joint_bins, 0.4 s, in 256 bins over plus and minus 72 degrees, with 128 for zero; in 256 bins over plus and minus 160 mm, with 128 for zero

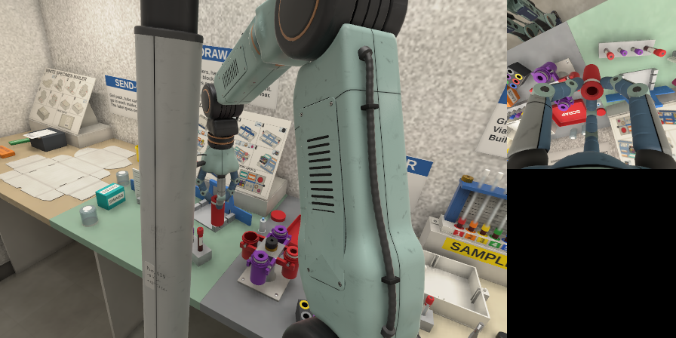R joints -52 17 105 -5 54 16, 289 368 1081, 1 2 -100, 77 63 2, 29, tips 0 -22 146, 20 12 146, -19 11 146. Torso joints 311. Base. Camera -225 36 1474, 81 38 -44, 46 -88 8

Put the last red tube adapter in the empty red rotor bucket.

144 123 138 129 122 111 25 128 128 128 128 128 128 128 128 128 128 128 128 128
